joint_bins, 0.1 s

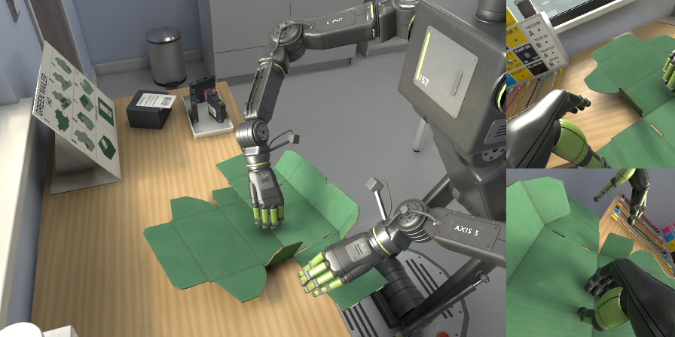R joints 75 26 -105 78 113 -40 -55, 470 -24 818, 0 -1 -100, -2 100 -1, 26, tips 15 25 125, 21 66 125, 4 66 125, -13 67 121, -28 68 109. L joints 85 64 -122 128 9 -50 115, 426 203 881, 14 -29 -95, -99 -13 -11, 96, tips 15 12 123, 22 -105 125, 4 -107 125, -12 -107 121, -28 -105 102. Torso joints 456. Base. Camera 723 672 1641, -21 -72 -66, -96 29 -1

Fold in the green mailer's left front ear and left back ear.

128 128 128 128 127 128 129 26 128 129 128 128 128 128 128 128 128 128 128 128 128 128 128 124 123 129 136 123 101 133 254 128 128 128 128 128 128 128 128 128 128 128 128 128 128 128 128 128 128 128
